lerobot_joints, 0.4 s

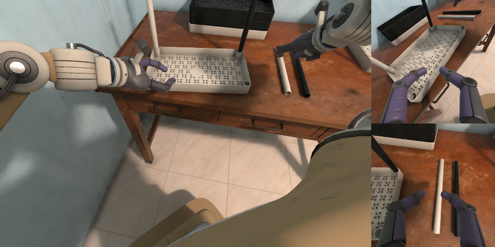R joints 29 124 -29 139 -54 -26 -104, 339 -578 92, 54 -44 -72, -63 -78 1, 32, tips 0 -25 146, 0 24 147. L joints 81 -9 -60 65 -52 -12 135, 470 -214 88, 17 -84 -52, -96 -2 -27, 26, tips 0 21 146, 0 -21 147. Torso joints 274. Camera 115 -43 403, 48 -32 -82, -55 -83 0
{"right_j1.pos": 29.2, "right_j2.pos": 123.7, "right_j3.pos": -29.4, "right_j4.pos": 138.9, "right_j5.pos": -53.8, "right_j6.pos": -26.1, "right_j7.pos": -103.7, "right_grip.pos": 26, "right_thumb_x.pos": 0.0, "right_thumb_y.pos": -24.8, "right_thumb_z.pos": 146.2, "right_index_x.pos": 0.0, "right_index_y.pos": 24.0, "right_index_z.pos": 146.6, "left_j1.pos": 80.6, "left_j2.pos": -9.1, "left_j3.pos": -60.4, "left_j4.pos": 65.0, "left_j5.pos": -52.2, "left_j6.pos": -12.1, "left_j7.pos": 135.2, "left_grip.pos": 20, "left_thumb_x.pos": 0.0, "left_thumb_y.pos": 21.3, "left_thumb_z.pos": 146.4, "left_index_x.pos": 0.0, "left_index_y.pos": -20.9, "left_index_z.pos": 146.9, "t1.pos": 274.3}

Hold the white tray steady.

{"right_j1.pos": 29.9, "right_j2.pos": 124.3, "right_j3.pos": -32.3, "right_j4.pos": 137.2, "right_j5.pos": -54.0, "right_j6.pos": -27.7, "right_j7.pos": -101.6, "right_grip.pos": 26, "right_thumb_x.pos": 0.0, "right_thumb_y.pos": -24.9, "right_thumb_z.pos": 146.2, "right_index_x.pos": 0.0, "right_index_y.pos": 24.4, "right_index_z.pos": 146.6, "left_j1.pos": 80.0, "left_j2.pos": -10.9, "left_j3.pos": -62.3, "left_j4.pos": 62.0, "left_j5.pos": -48.6, "left_j6.pos": -11.6, "left_j7.pos": 132.3, "left_grip.pos": 20, "left_thumb_x.pos": 0.0, "left_thumb_y.pos": 21.3, "left_thumb_z.pos": 146.4, "left_index_x.pos": 0.0, "left_index_y.pos": -21.2, "left_index_z.pos": 147.0, "t1.pos": 274.5}
